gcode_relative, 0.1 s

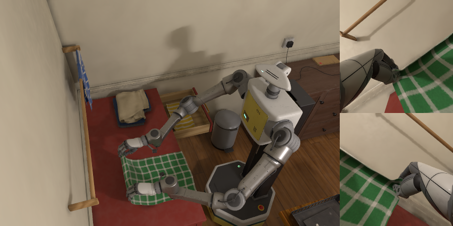R 879 -119 942, 70 6 -71, 71 6 71, 0, tips 20 55 129, 18 64 136, 6 57 133, -11 57 132. L 878 145 941, 70 -6 -71, -71 7 -70, 0, tips 20 -56 130, 22 -65 136, 6 -57 134, -11 -54 131. Base. Camera 867 840 2328, -19 -65 -74, -96 28 0

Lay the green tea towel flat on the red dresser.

T1 G91 G1 X-5.1 Y0.8 Z0.7 A0.0 B1.0 C0.0 S0.0
T2 G91 G1 X-4.3 Y0.8 Z-0.2 A0.1 B0.5 C0.0 S0.0
